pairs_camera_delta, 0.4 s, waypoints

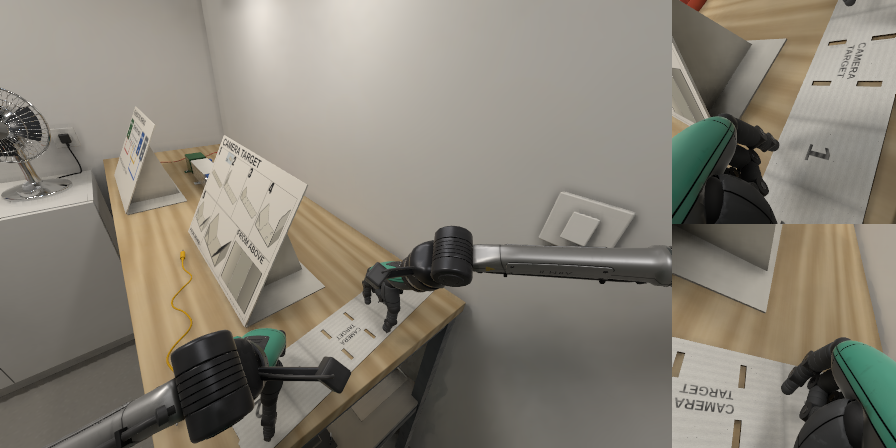R 79 169 535, -11 88 45, -39 -46 80, 37, tips 15 11 125, 15 83 125, 6 43 74, -10 40 66, -21 39 59. L -92 245 419, 0 86 51, 3 51 -86, 72, tips 15 12 123, 15 -106 124, 6 -44 75, -10 -40 66, -22 -39 59. Base. Camera 455, 3 -86 -51

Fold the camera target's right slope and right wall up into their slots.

R: position x=+0 y=+0 z=+0 grip=+1 thumb thumb_x=+0 thumb_y=+0 thumb_z=+0 index index_x=+0 index_y=+0 index_z=+0 middle middle_x=+0 middle_y=+0 middle_z=+1 ring ring_x=+0 ring_y=+0 ring_z=+0 little little_x=+0 little_y=+0 little_z=+0 | L: position x=-1 y=+23 z=+14 grip=-1 thumb thumb_x=+0 thumb_y=+0 thumb_z=+0 index index_x=+0 index_y=+0 index_z=+0 middle middle_x=+0 middle_y=+0 middle_z=+0 ring ring_x=+0 ring_y=-1 ring_z=+0 little little_x=+0 little_y=+0 little_z=+0 | base forward=+0 left=+0 turn_left=+0.0
